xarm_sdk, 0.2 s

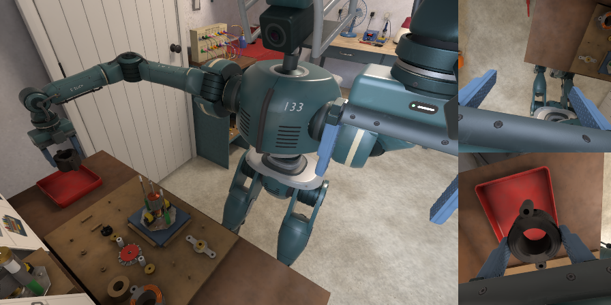R 432 -580 127, -2 0 -100, -100 1 2, 72. L 381 257 448, 0 0 -100, 0 -100 0, 110. Base. Camera 635 229 640, -65 -45 -61, -58 82 1
right.set_servo_cartesian([431.6, -580.1, 126.6, 179.1, 0.2, -90.6])
right.set_gripper_position(553)
left.set_servo_cartesian([380.8, 257.3, 447.7, -180.0, 0.0, 0.1])
left.set_gripper_position(850)
base.move(0.0, 0.0, 0.0)

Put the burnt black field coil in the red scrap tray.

right.set_servo_cartesian([434.0, -584.5, 97.6, 179.3, -0.1, -90.4])
right.set_gripper_position(460)
left.set_servo_cartesian([380.5, 257.7, 447.7, -180.0, 0.0, 0.1])
base.move(0.1, 0.1, 0.0)
